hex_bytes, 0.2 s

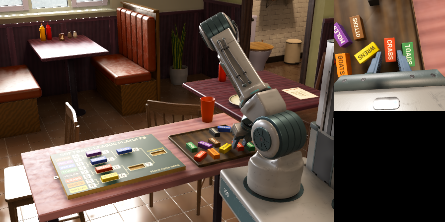R 285 716 1441, -16 87 47, 95 0 32, 35. Base. Camera 748, 0 37 93, 100 1 0

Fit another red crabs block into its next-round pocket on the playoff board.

7FC8007FE800800800FFF800800800
